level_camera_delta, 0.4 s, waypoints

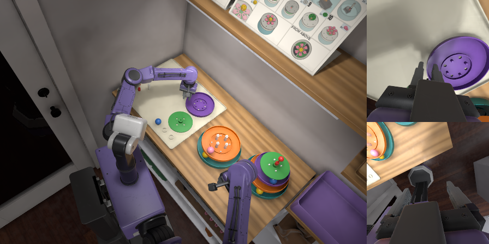R 255 1001 316, 0 100 0, 43 0 -90, 94. L 133 1317 1011, 0 100 0, 96 0 -27, 23. Base. Camera 1367, 7 84 53, 100 -8 0

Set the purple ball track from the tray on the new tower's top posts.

R500500500 L500526498500500500500
